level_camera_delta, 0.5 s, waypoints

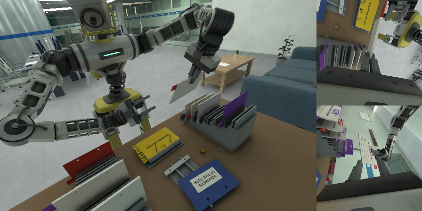R -69 310 515, 93 -34 16, -38 -84 39, 41. L 105 225 517, -31 91 28, -62 -42 67, 4. Base. Camera 544, -6 54 84, 99 11 0

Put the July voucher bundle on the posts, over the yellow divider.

R516487536488497482488 L407496482526489528496 B500500500
